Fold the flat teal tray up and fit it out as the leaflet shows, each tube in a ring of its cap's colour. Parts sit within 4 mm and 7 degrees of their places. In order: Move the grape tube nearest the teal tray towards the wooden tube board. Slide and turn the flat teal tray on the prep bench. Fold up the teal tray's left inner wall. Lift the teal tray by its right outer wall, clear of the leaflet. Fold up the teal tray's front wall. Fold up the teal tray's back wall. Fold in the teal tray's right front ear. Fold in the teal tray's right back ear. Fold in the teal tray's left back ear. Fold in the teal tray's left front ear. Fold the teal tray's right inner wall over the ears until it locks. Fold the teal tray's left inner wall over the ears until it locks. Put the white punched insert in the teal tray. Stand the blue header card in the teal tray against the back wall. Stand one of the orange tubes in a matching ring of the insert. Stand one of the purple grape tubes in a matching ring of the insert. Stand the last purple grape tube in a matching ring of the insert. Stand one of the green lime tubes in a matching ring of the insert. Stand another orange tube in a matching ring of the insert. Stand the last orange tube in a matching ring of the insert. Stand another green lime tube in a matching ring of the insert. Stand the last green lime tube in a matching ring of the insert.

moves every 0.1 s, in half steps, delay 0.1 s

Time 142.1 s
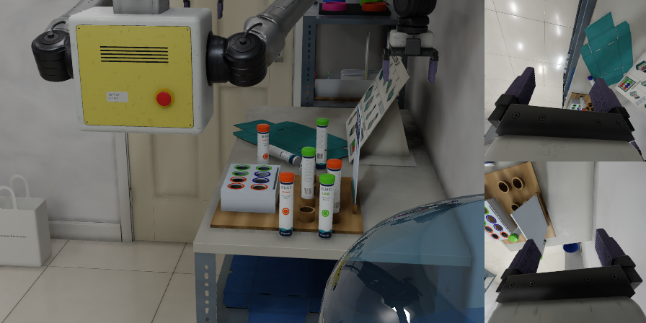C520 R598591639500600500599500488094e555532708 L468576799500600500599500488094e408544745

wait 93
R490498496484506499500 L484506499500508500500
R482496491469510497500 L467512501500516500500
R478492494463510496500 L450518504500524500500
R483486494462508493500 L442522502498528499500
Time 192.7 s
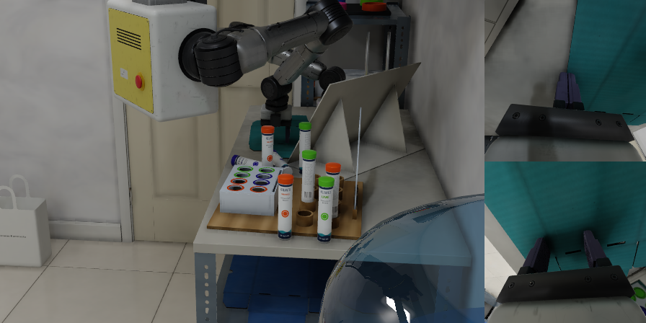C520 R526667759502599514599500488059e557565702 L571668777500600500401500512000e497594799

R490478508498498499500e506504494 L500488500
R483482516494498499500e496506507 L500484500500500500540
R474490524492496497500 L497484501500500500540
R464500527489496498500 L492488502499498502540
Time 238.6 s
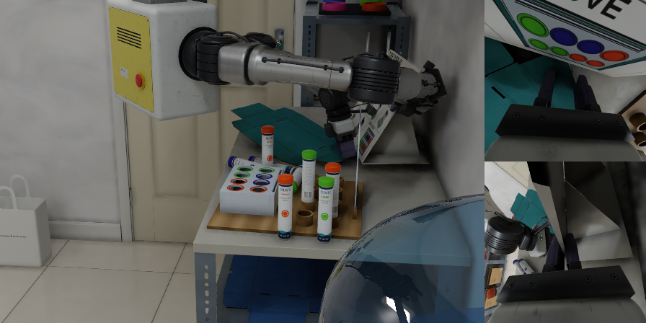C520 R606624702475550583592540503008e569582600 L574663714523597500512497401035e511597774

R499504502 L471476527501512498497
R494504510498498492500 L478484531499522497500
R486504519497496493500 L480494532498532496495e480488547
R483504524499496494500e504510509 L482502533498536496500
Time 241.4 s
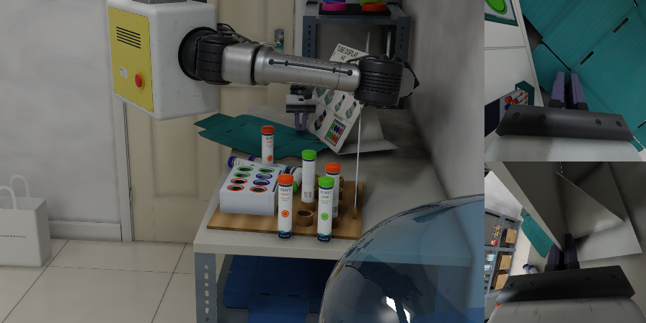C520 R587625725460550577588545517004e575586615 L545661767496593462401502513000e476597819

L482502536499536497500e488496509
L483502532499532497500e491496506
L486502527499526497500e489498507
L492502516498514499500e496502502
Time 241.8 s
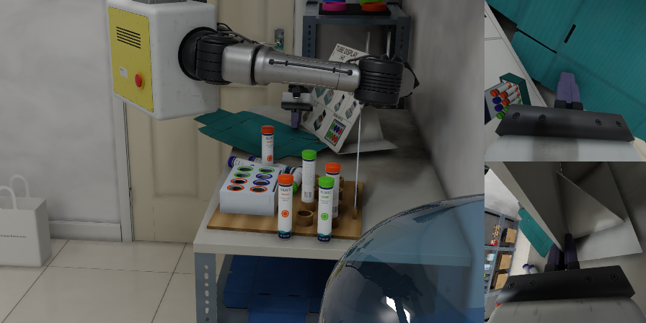C520 R587625725460550577588545517004e575586616 L542661774490593463407504536000e473596820

Le500502500
hold
hold
hold
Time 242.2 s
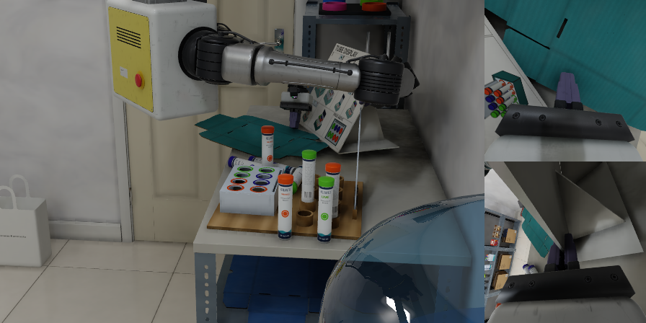C520 R587625725460550577588545517004e575586615 L541662775489592463408504538000e473596820

hold
hold
hold
hold
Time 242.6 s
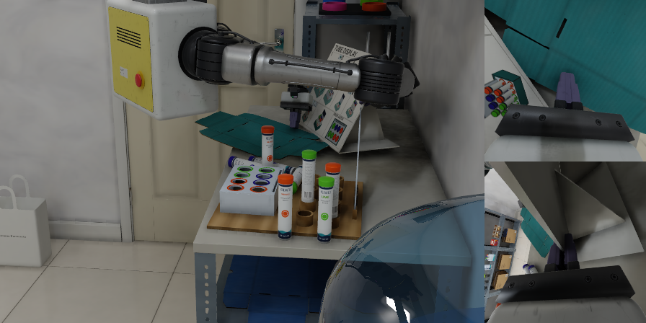C520 R587625725460550577588545517004e575586615 L541662775489592463408504538000e473596820

hold
hold
hold
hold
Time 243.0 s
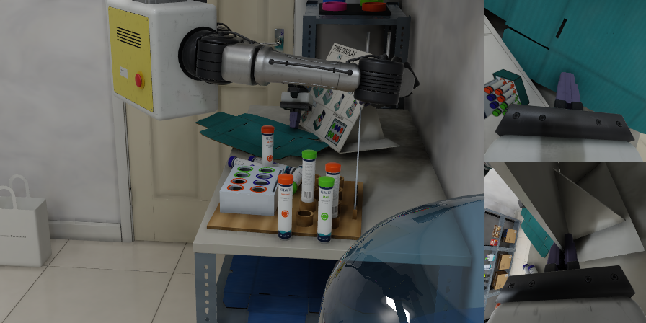C520 R587625725460550577588545517004e575586615 L541662775489592463408504538000e473596820

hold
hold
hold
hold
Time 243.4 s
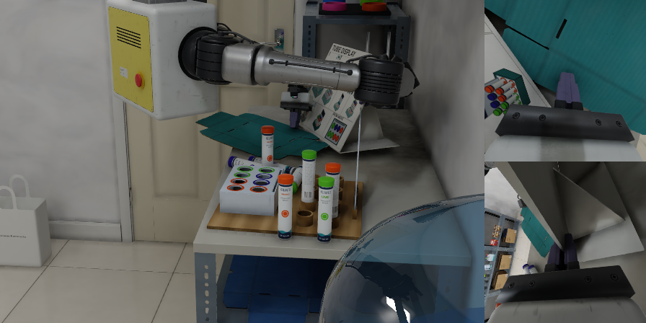C520 R587625725460550577588544517004e575586615 L541661775489592463408504538000e473596820

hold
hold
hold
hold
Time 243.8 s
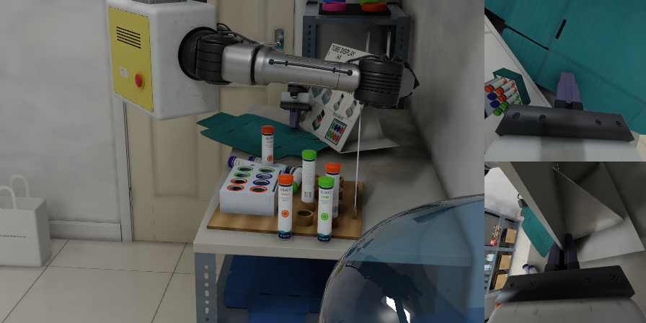C520 R587625725460550577588544517004e575586615 L541662775489592463408504538000e473596820

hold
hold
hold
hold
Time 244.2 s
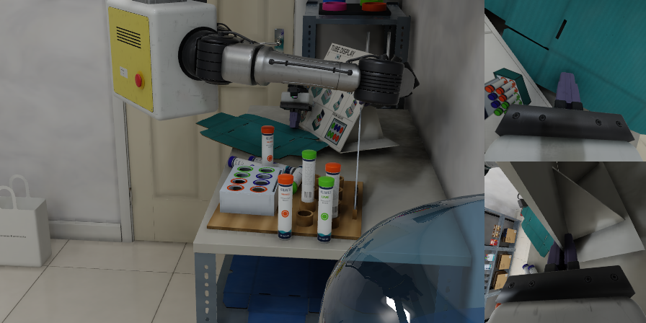C520 R587625725460550577588544517004e575586615 L541662775489592463408504538000e473596820

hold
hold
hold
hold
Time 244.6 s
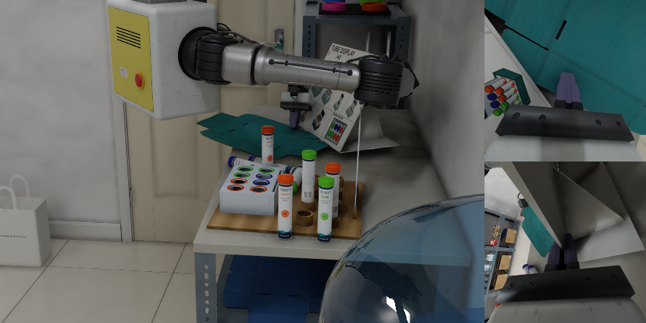C520 R587625725460550577588544517004e575586615 L541662775489592463407504538000e473596820

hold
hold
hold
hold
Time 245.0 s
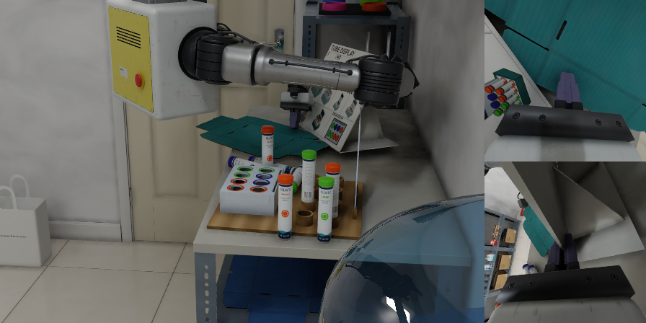C520 R587625725460550577588544517004e575586615 L541662775489592463407504538000e473596820

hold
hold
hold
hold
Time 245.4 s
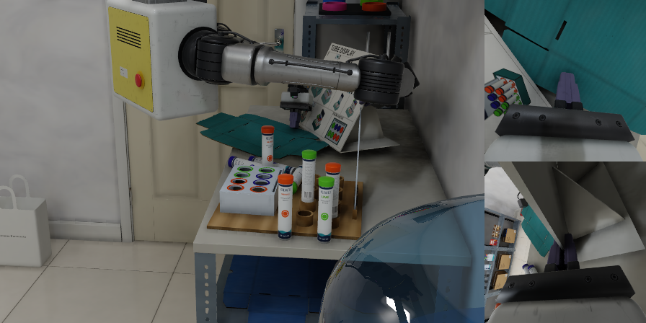C520 R587625725460550577588544517004e575586615 L541662775489592463408504538000e473596820

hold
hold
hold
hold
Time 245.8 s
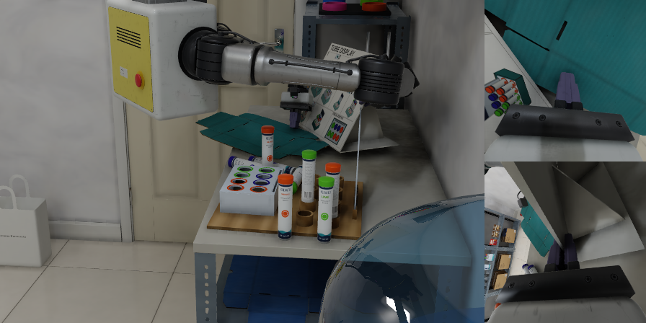C520 R587625725460550577588544517004e575586615 L541662775489592463408504538000e473596820

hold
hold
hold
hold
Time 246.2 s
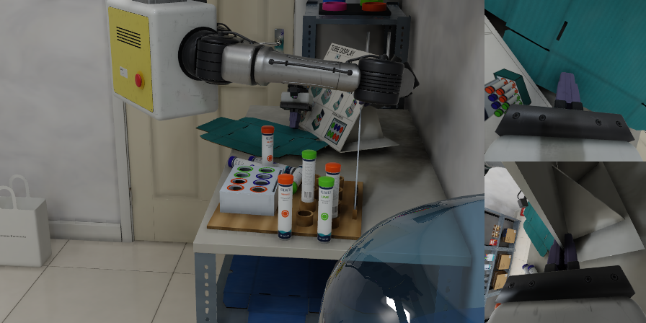C520 R587625725460550577588544517004e575586615 L541662775489592463407504538000e473596820

L500502500
R502508497495498492500 L502508501
R503518492491496492500 L504516500
R502524489488494493500 L506520501500498500500
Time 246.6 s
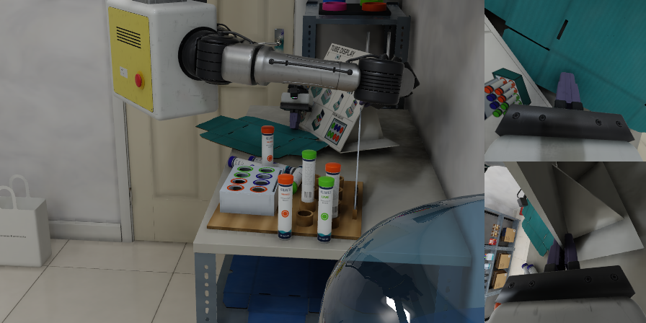C520 R588627725460552575588544517005e576586616 L542663775489592463407504538000e474597820

R500524488486492492500 L503524502
R500522488486492492500 L502526501500498500500
R501520491487492490500 L499532502
R499514494 L496536500
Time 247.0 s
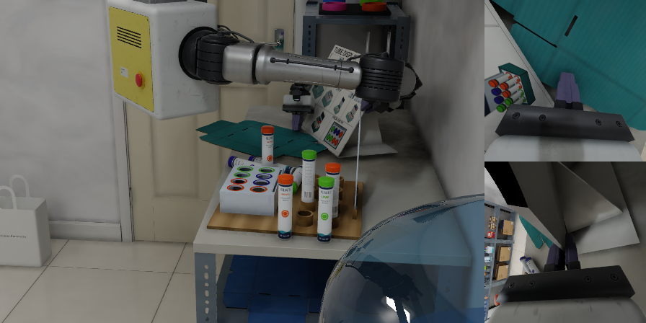C520 R588631722456559568588545517005e576585618 L544665775491593463407505536000e474598819

R499508497498498492529 L494536499
L492536497
L491536495498500503500
hold
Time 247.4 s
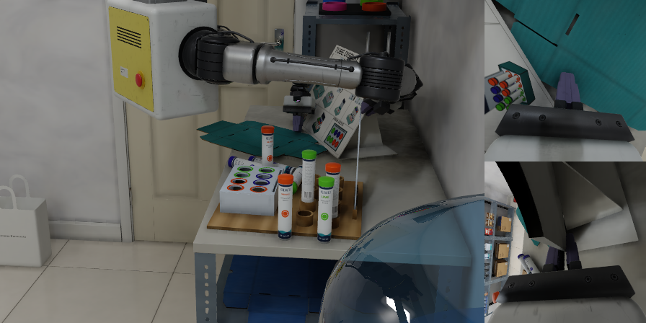C520 R588632722457561567588544517016e576585618 L544665776491593464407505536000e474599819

hold
L490532494
hold
R498500496
R497500493
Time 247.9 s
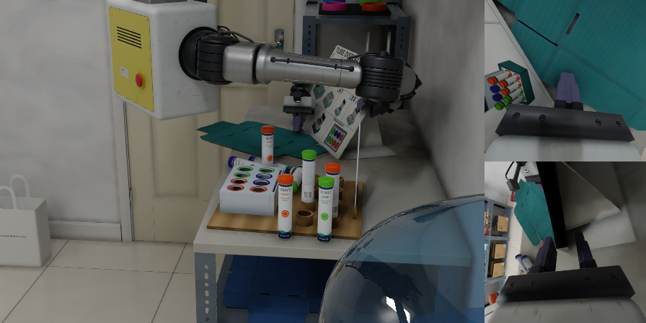C520 R588632723458561567589542518034e576585618 L544665776491593464407505535000e474599819

R501498475e496490483
R506496457
R505496447497500498500
R498502447493502496500
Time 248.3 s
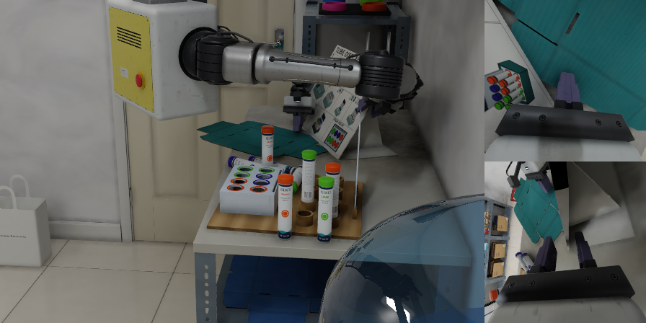C520 R589631717458562567589542517034e575583612 L544665776491593464407505535000e474599819

R485508460486508489500
R472514473478512482500
R464516482474514477500
R464518482473514476500e499452502
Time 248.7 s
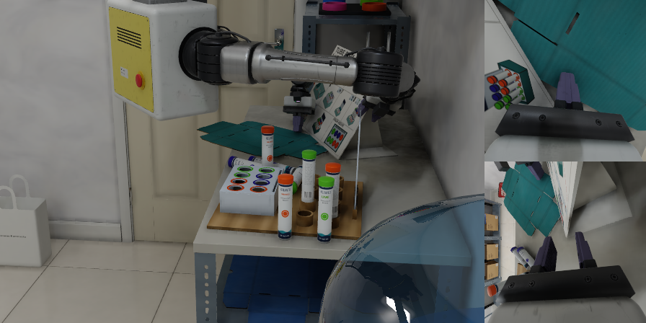C520 R586633710469573561594534507034e573578607 L544666776491593464407505535000e474599819

R463518484474514477500
R463516487473514479500
R465518492471514478500
R465516500471514478503
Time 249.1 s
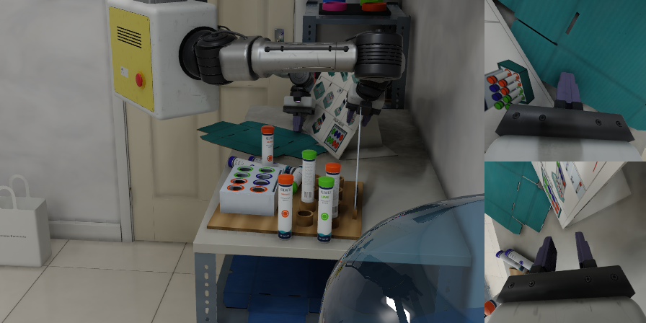C520 R578637708489588547598517491034e573568610 L544666776491593464407505535000e474599819

R461518509477512481500
R455520524482510484507
R450524547482510484500e519480606
R445526567480512483511e517482640
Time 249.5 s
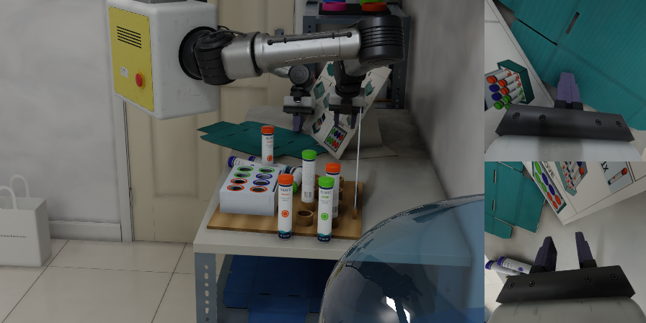C520 R570641712506594532598500482039e577563627 L544666777491593464407505535000e474599819

R442526579478512482500e508490658
R442528579478512482504e494502666
R442526579478512482500e480504662
R442526579482512484500e468508650
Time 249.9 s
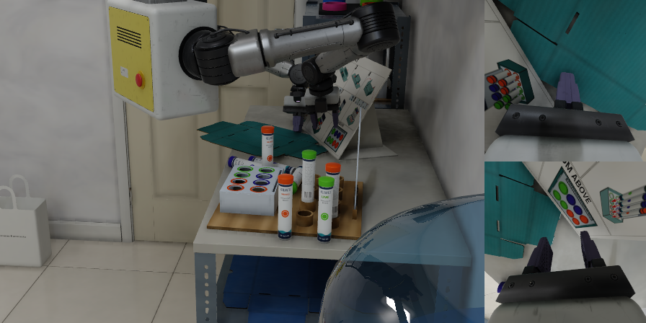C520 R558646730521596516595483474050e576562661 L544666777491593464407505535000e474599819

R438524584496512491500e465522624
R437522586512514496500e470532594
R438522584521516501500e470538578
R437524586522514502500e465538575
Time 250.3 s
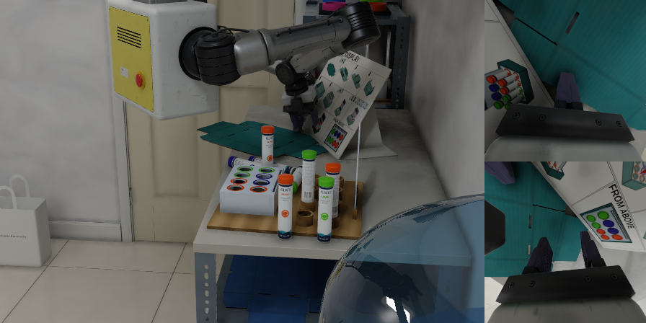C520 R545651749529595513591477465050e569568684 L544666777491593464407505535000e474599819

R438522589522514502500
R439520587521514501500
R439520587521514501500
R437522586521514501500e446540568 Le501516494
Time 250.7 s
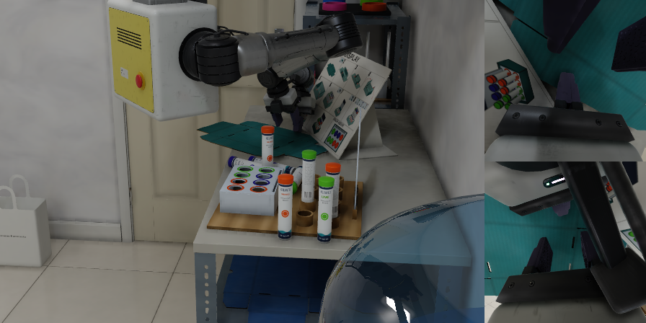C520 R533655769530592525586485452050e560578700 L544666777491593464407505535000e474599819

R439522587522514502500e440538566
R440522585522514499500e439540561
R449522572519514500500e442542551
R459526555516510501500
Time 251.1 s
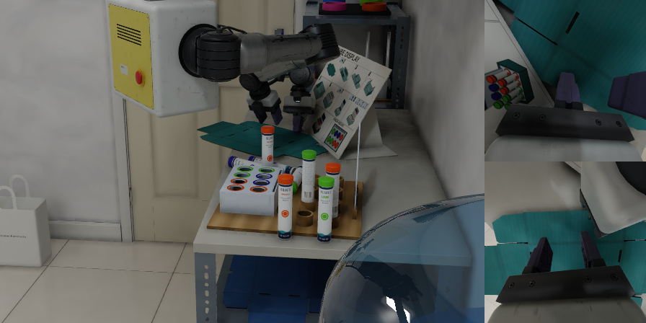C520 R520660789534587535580493441050e547587714 L544666777491593464407505535000e474599819

R478528531e474544515
R489538510e487554502 Le503510495
R497536498500500500500
R499530494 L490528489
